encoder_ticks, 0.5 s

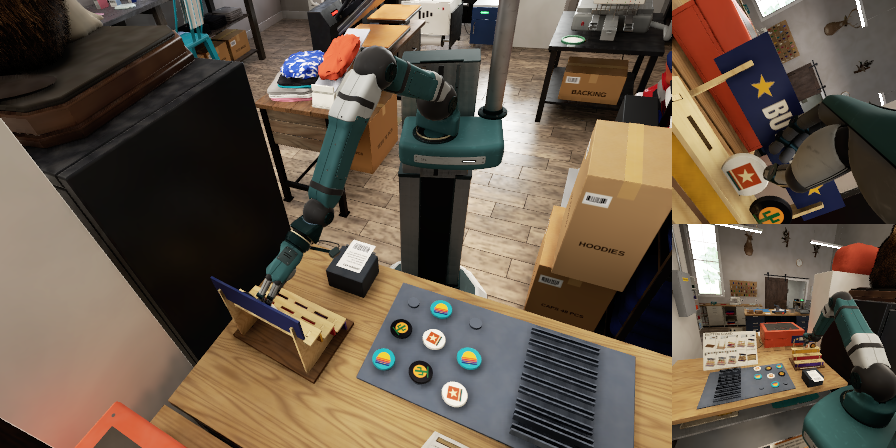R joints 29 47 95 -30 -23, 693 -346 1083, 35 -46 -82, 89 -13 45, 12, tips 15 33 125, 24 60 126, 6 60 125. Torso joints 782. Base. Camera 1194 41 1845, -69 -26 -68, -23 96 -13
2375,2586,3131,1709,1787,12,15,33,125,24,60,126,6,60,125,782,0,0,2048

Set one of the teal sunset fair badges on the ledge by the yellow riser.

2376,2555,3164,1708,1786,12,14,32,125,24,60,126,6,60,125,782,0,0,2048
